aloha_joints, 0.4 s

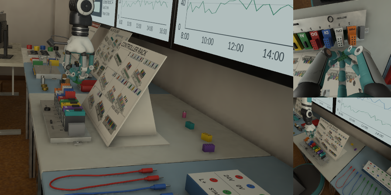R joints -16 66 132 0 -18 -14, 299 71 907, -1 0 -100, 86 51 -1, 11, tips 0 -15 146, 22 -7 146, 7 11 145, -7 11 146, -20 -7 146. Torso joints 983. Base. Camera 124 -1185 1160, 32 92 -24, 95 -31 9
[-0.285, 1.160, 2.300, -0.007, -0.313, -0.250, 0.07, 0.000, -0.015, 0.146, 0.022, -0.007, 0.146, 0.007, 0.011, 0.145, -0.007, 0.011, 0.146, -0.020, -0.007, 0.146, 0.983, 0.000, 0.000, 0.000]

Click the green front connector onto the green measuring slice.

[-0.051, 1.168, 2.389, 0.039, -0.452, -1.080, 0.00, 0.000, 0.005, 0.133, -0.006, 0.000, 0.128, -0.004, -0.011, 0.128, 0.005, -0.014, 0.126, 0.007, 0.000, 0.129, 0.983, 0.000, 0.000, 0.000]
